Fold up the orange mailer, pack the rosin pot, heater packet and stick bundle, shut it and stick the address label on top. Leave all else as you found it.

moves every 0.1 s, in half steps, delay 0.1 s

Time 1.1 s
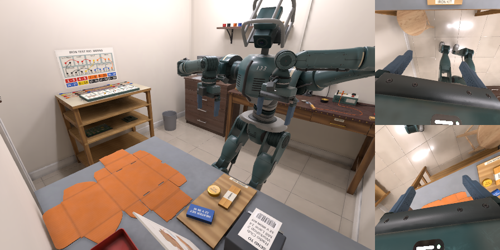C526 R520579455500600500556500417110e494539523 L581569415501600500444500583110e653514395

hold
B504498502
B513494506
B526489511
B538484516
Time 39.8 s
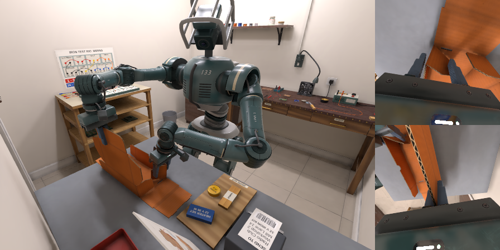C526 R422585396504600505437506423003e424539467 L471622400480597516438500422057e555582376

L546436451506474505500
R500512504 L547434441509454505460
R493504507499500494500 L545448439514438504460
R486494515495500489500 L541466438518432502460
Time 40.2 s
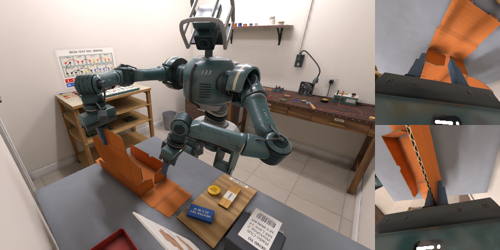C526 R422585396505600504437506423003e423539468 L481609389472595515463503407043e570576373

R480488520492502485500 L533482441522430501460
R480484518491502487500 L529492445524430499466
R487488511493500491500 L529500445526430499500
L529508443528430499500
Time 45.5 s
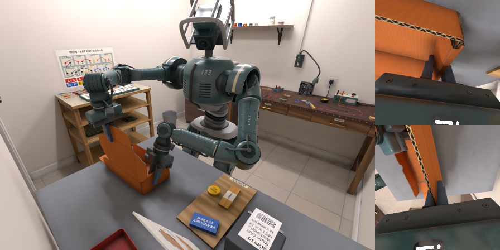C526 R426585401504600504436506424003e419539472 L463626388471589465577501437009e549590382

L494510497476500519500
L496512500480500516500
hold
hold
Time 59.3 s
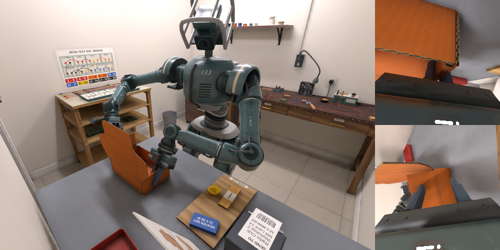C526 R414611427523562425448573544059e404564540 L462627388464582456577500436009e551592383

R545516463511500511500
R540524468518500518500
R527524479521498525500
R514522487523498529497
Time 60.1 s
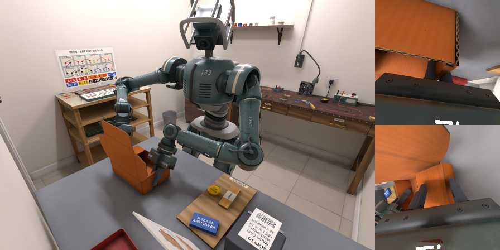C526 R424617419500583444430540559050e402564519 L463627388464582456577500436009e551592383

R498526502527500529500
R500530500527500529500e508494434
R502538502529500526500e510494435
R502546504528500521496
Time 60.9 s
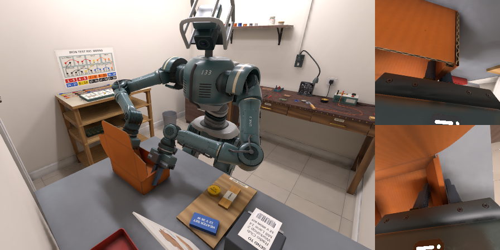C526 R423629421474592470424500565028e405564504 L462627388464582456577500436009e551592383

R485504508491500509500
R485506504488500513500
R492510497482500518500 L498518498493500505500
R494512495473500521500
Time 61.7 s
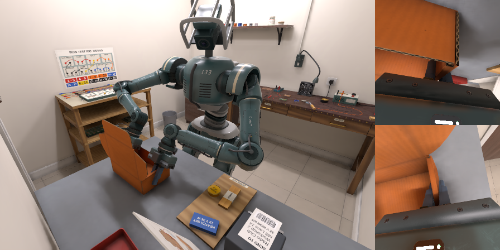C526 R421627422462582456424499565009e404566508 L462626388463581455577500436009e551592383

R500522500494500503509
R500526500
R500526500
R500524500494500503509
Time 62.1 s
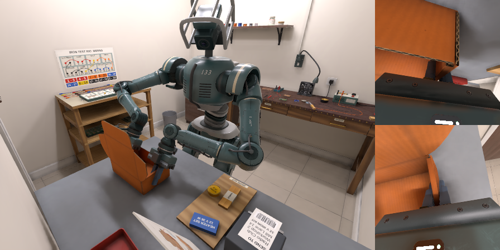C526 R420628422463582456424500565010e404567509 L462627388464582456577500436009e551592383

hold
R500524500496500504510
R500524500496500504506
hold
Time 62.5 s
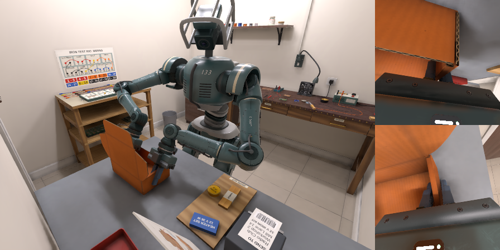C526 R421628422463582456424500565016e404567508 L462627388463582456577500436009e551592383

hold
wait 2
R498520500493500507506 L498520496493500505513
hold
R498522500
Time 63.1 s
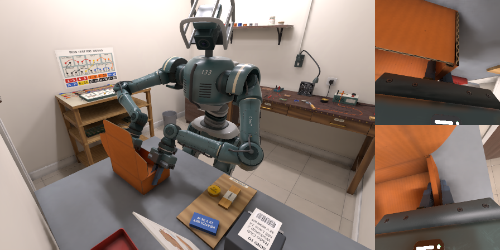C526 R421628422463582456424500564022e404567509 L462627388463582456577500436019e551592383

hold
R498508502 L500502496e503488492
R500480504 L502472496496498504500e497468477
R498446502 L500438496e491460475
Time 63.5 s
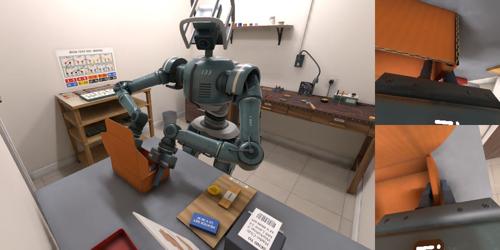C526 R421627422463582456424500564022e404566509 L463625388464581455577500437022e551589381

R500414502 L502410502496502504500e485450472
R492408517498500496522 L511418505495516493500e492438469
R471416539502498482500 L526446505495536477500e508438469
R453424555507494473500 L538470504492554465500
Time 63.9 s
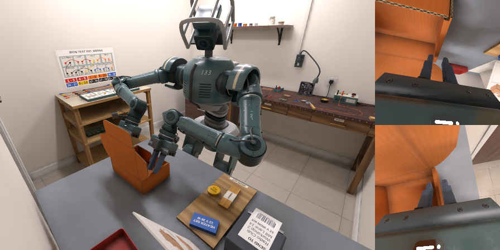C526 R419609426466583455423504564033e401557516 L466609389463582457569493428022e550577374

R445424562509486471500 L546478505491564459500
R450428549509470477500 L550482504493568459540
R460436530510454487500 L556484500495570459540
R470446513510444497500 L567488494496572461540
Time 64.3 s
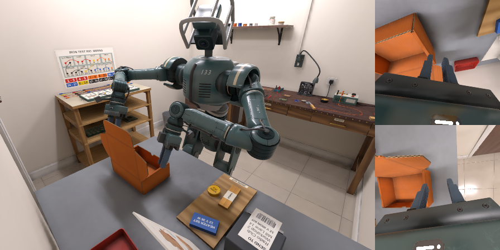C526 R408594436489589457414513549044e401548533 L476605390471590468522474406032e557567370

R477456503507440505500 L582496489502572466538
R480460500507438507500 L592502485506574468500
R482464498507438509500 L597502483507574471500
R482464496507438509500 L601504481507576473500
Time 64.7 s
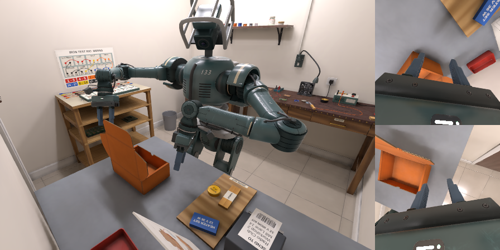C526 R404585437504592460401507507044e401545532 L495605387480597485465478409068e576560369

R484466496507438509500 L603504482509576473500
R484464496507438509500e498478466 L603514480509574471500
R482464498507440509500 L599528479507570473500
R480464500507440509500 L578548483506554479500
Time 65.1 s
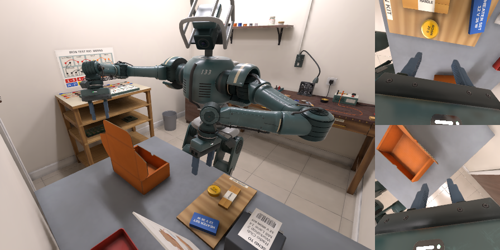C526 R400577436514594469407502464044e400542525 L516607383495600498421495439070e593554374

R482466500507438509500 L546562487503530488500
R482466498505442509500 L517556494
R482468498505448509500 L504530498
R488476501503462506500 L500508500
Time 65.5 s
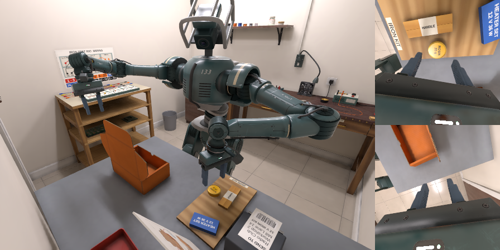C526 R397570436520596480429500429044e401538517 L522617382500600501413500450070e597556376

R494490499502480502500
R498500500
hold
hold
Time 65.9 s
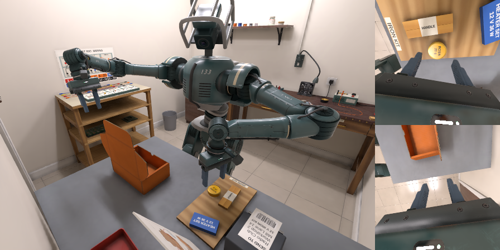C526 R396569436520596483436500423044e401537515 L522617382500600500414500450070e597556376

hold
hold
L498498500
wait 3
L506524499
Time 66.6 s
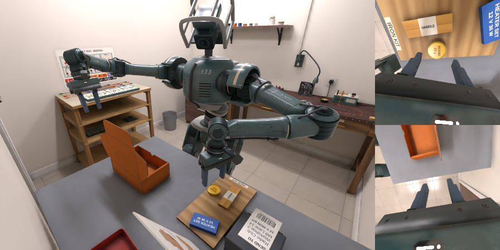C526 R396569436520596483436500423044e401537515 L522617382500600500414500450070e597556376

L510548499500502500500
L508558499
L502550500
L500530500
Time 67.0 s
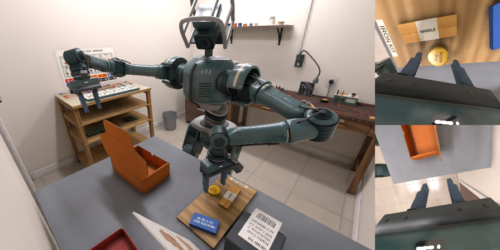C526 R396569436520596483436500423044e401537515 L523627381500600500413500450070e597558376

L500510500
hold
L500500502500500500473
L500500500
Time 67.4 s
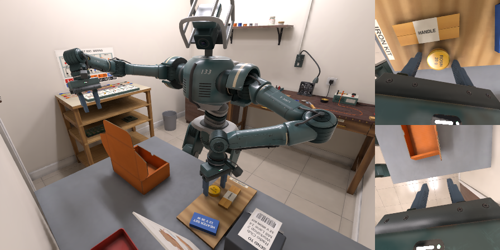C526 R396569436520596483436500423044e401537515 L523629381500600500413500450067e597559376

hold
hold
hold
hold
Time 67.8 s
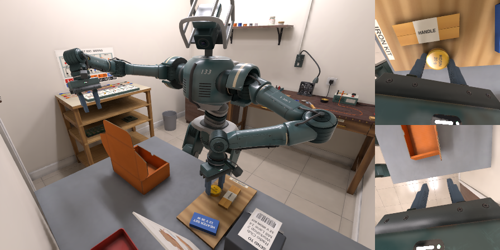C526 R396569436520596483436500423044e401537515 L523629381500600500413500450048e597559376

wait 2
L500470500
L498438502
L489406505500502500500
L477392511500508500500
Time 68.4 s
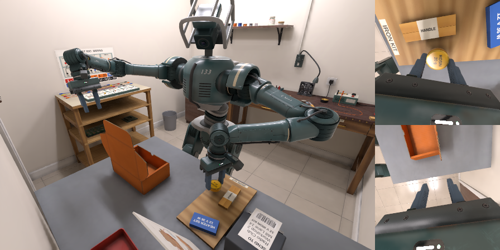C526 R396569436520596483436500423044e401537515 L522618382500600500413500451048e597556376

L438414527500528500500
L400450545500550498500e380512456
L377480554500562498500e352518459
L369494557500566500500e346518474
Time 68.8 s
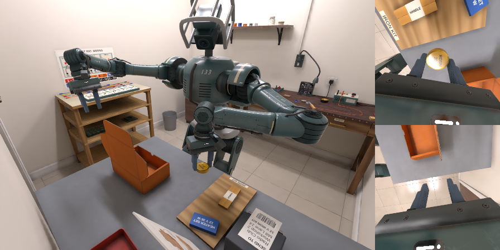C526 R396569436520596483436500423044e401538515 L504605390501600500402501480048e576557369

L370500560500566502500
L370502560500568502500
L371502558500568502500
L369502557500568502500
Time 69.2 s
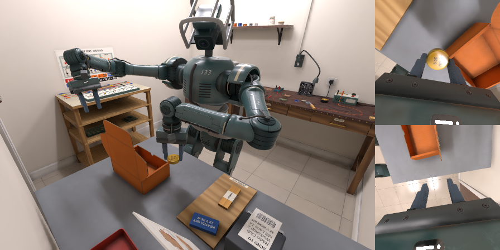C526 R396569436520596483436500423044e401538515 L477605402501600500404501528048e545559370

L373504556500564502500
L379510556500558502500
L403520551500538502500
L435528541500516502500
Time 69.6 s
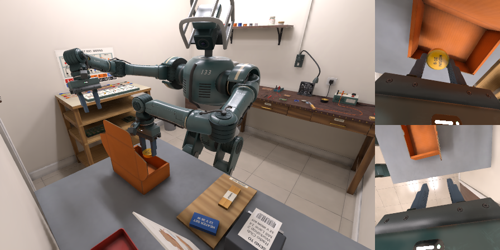C526 R396569436520596483436500423044e401538515 L453607414502600500422501563048e520559380

L467522522
hold
hold
hold
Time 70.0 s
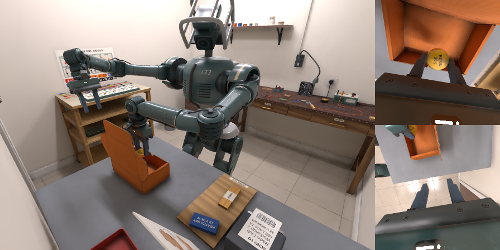C526 R396569436520596483436500423044e401538515 L449609416501600500423501564048e516560383

hold
hold
L502530498
L506560499
L508578497500502500500
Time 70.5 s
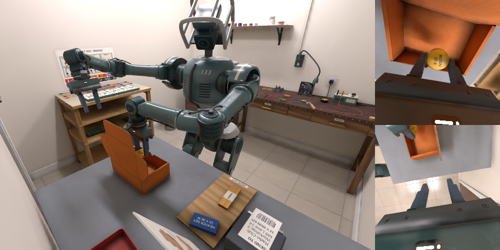C526 R396569436520596483436500423044e401538515 L449613416501600500423501564048e517563383

L506576497
L504566500
L502552502500500502510
L500528500500500502509
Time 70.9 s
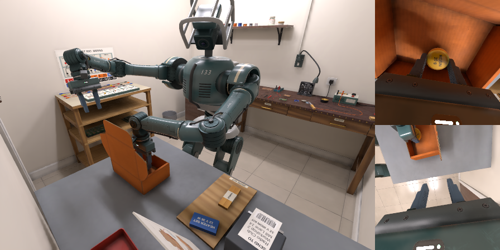C526 R396569436520596483436500423044e401538515 L450628416501600500424500565048e518569384

hold
L500500500
hold
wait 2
L498472500
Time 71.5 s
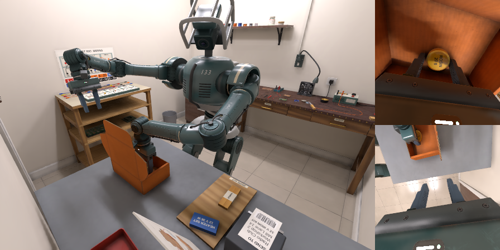C526 R396569436520596483436500423044e401538515 L450631416500600500424500565057e519570384

L498440500
L498406500
L505390494500496498508
L528402471500476498500
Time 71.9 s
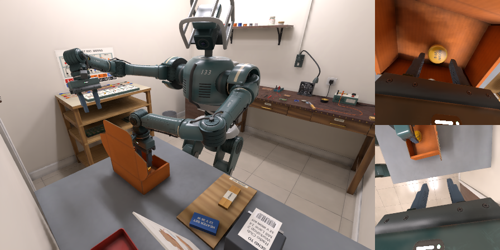C526 R396569436520596483436500423044e401538515 L450617416500600500424500565057e518562382

L557430444502454500500
L581464423502436500500
L593486410500426498500
L599498407500422498500
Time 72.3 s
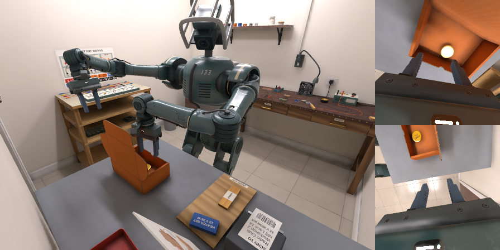C526 R396569436520596483436500423044e401538515 L463604404499600500406499534065e535558372

L602498405500420498500
L600498405500420498500
L598498405500420498500
L590502402500422498500
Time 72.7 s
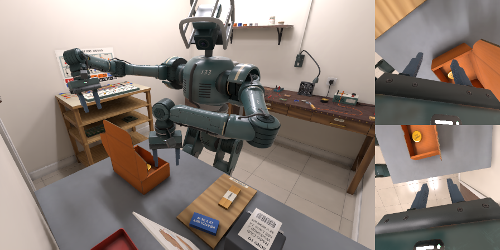C526 R396569436520596483436500423044e401538515 L484603384500600500403500476065e560557367

L580504399500422500500
L574508396500422500500
L572512396500424498500
L566524401498428498500
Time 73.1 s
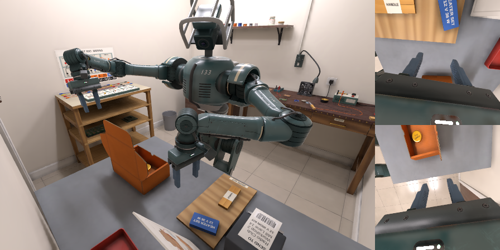C526 R396569436520596483436500423044e401538515 L501604363500600500431500427065e577556369

L558542414498440498500
L538558446498464500500
L519562478498486500500
L504542496
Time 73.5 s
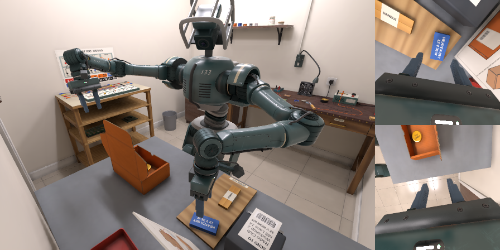C526 R396569436520596483436500423044e401538515 L511614348500600500462500408065e583558371

hold
hold
hold
L498524502
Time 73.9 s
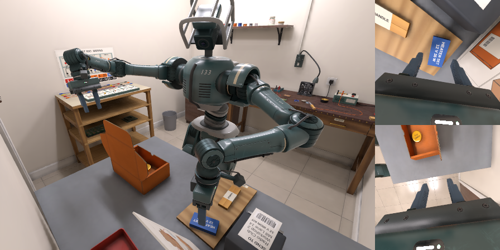C526 R396569436520596483436500423044e401538515 L511617348501600500462500408065e583559371

L498546502500502500500
L498558502
L500548500
L500530500
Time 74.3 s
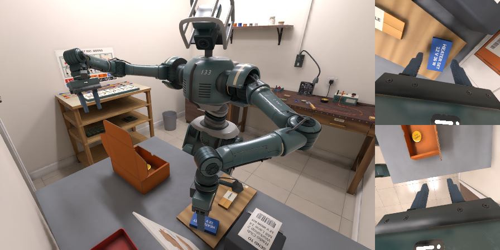C526 R396569436520596483436500423044e401538515 L510626348501600500461500408065e582563371

hold
hold
L500500500500500500473
hold
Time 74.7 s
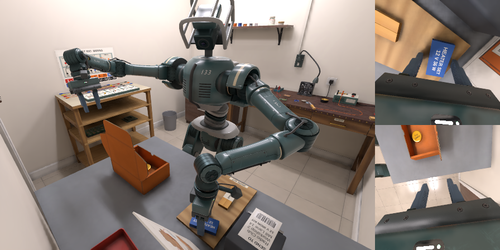C526 R396569436520596483436500423044e401538515 L511629348501600500461500408064e581563371

hold
hold
hold
hold
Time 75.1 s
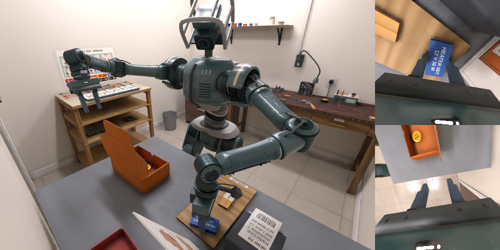C526 R396569436520596483436500423044e401538515 L511629348501600500461500408044e581563371

L500500500500500500493
L500500500500500500504
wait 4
L500472500
L498442502
L494408503500502500500
L488398513502508500500
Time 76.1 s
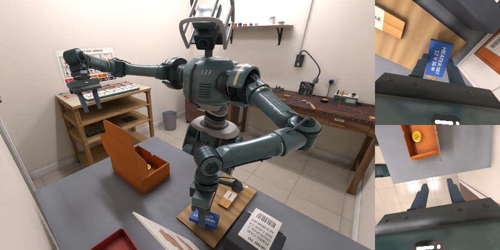C526 R396569436520596483436500423044e401538515 L510618348500600500461500408044e582560371

L469410541502528500500
L452440571500550500500
L439466594500566500500
L434484599502572500500
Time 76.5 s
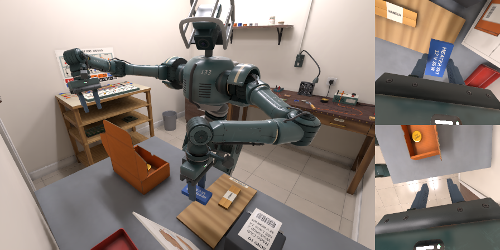C526 R396569436520596483436500423044e401538515 L502604361500600499434500425044e576557369

L432494597502576500500e435500490
L433498589500578500500
L435500577500578500500
L434502565500576500500
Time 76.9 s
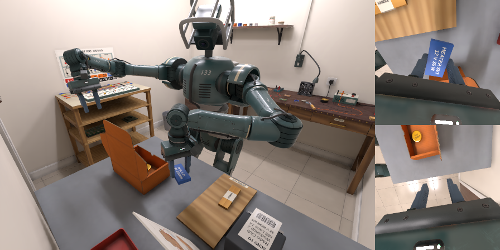C526 R396569436520596483436500423044e401538515 L488603380501600500404500472044e562558367

L435504557500576500500
L435504553500576502500
L438504551502576502500
L436506551500574500500
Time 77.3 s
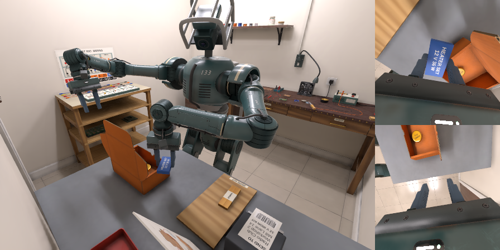C526 R396569436520596483436500423044e401538515 L474604391500600500404500527044e546558369

L430510548500568500500
L427516542500560500500
L429522526500538502500
L438524511
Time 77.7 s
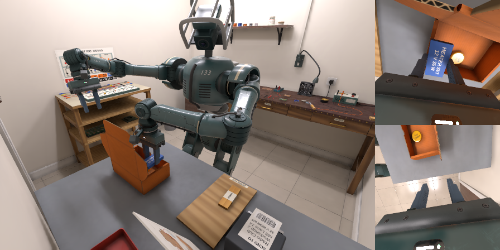C526 R396569436520596483436500423044e401538515 L459607399501600500423501564044e530559374

L464518502500502502500
hold
hold
hold
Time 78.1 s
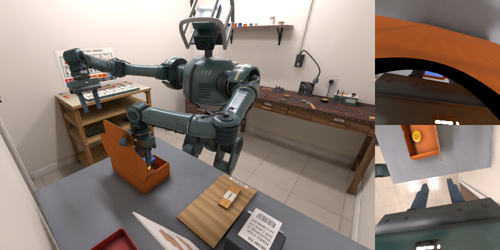C526 R396569436520596483436500423044e401538515 L455609400500600500424500565044e527560376

L500530500
L498560500
L500578502
L500574500
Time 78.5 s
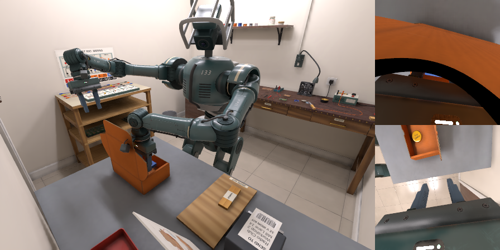C526 R396569436520596483436500423044e401538515 L454620400500600500424500564044e527564377

L502566500
L500552500500500500510
L500528500500500500508
L500510500
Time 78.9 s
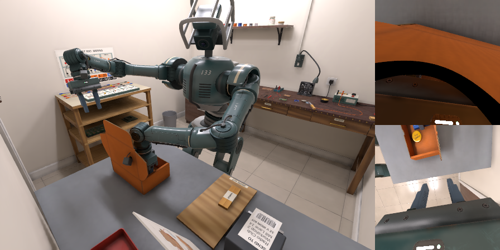C526 R396569436520596483436500423044e401538515 L454630400500600500424500564052e527569379

hold
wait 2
L500470502
L502438504
L509404511
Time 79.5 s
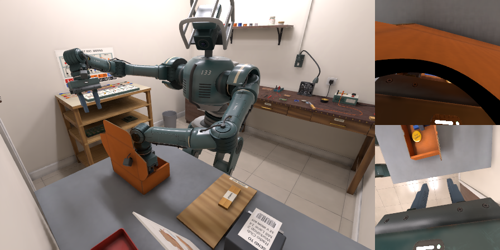C526 R396569436520596483436500423044e401538515 L454627400500600500423500564052e527567378

L522390517500500500505
L556404502500498500500
L591436480500496498500
L619470459502494498500
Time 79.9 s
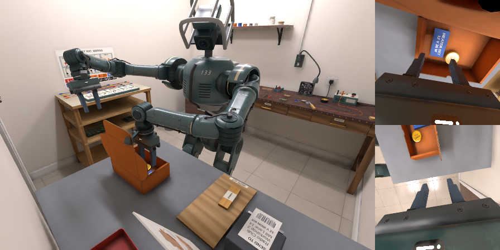C526 R396569436520596483436500423044e401538515 L463607401500600499423500564057e536558372

L629490450502494498500
L635502447500494498500
L635502447500494498500
L637504447500494498500
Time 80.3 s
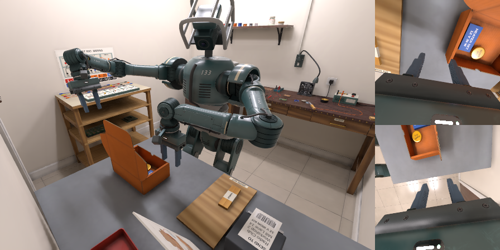C526 R396569436520596483436500423044e401538515 L489604391500600500421500561057e565557367

L637502445500494498500
L637502445500494498500
L635506445500494498500
L627518448
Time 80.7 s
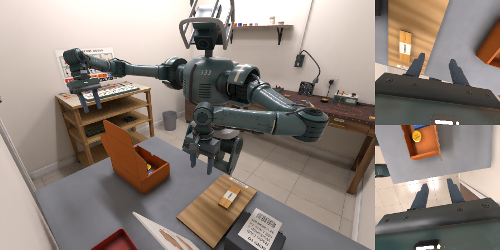C526 R396569436520596483436500423044e401538515 L517605380500600500418500557057e596552375

L608534456500496498500
L570554472
L532562486
L509544495498500500500
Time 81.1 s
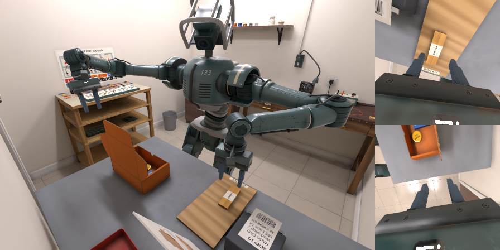C526 R396569436520596483436500423044e401538515 L536613372500600501417500555057e610549384

L500516498
L500502500
hold
L500504500
